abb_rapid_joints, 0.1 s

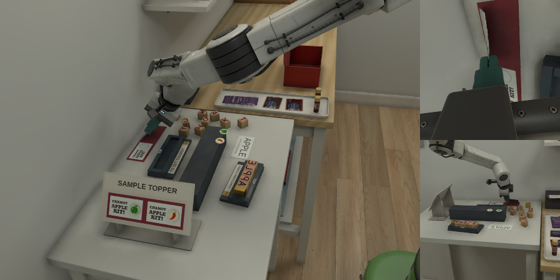R joints -23 66 106 62 -39 -43 26, 971 -119 41, 59 -3 -80, -80 5 -59, 0. Torso joints 558. Base. Camera 535 766 700, 21 -77 -60, -97 -22 -6
MoveAbsJ [-23.2,66.4,106.0,61.9,-39.3,-42.9,26.2], vmax, fine, tool0;
g_MoveTo 0.3;
Set_torso [557.6];
Set_base [0.0,0.0,0.0];

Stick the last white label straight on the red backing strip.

MoveAbsJ [-21.3,66.1,105.3,55.8,-52.1,-43.9,37.7], vmax, fine, tool0;
g_MoveTo 0.1;
Set_base [0.1,0.0,0.0];
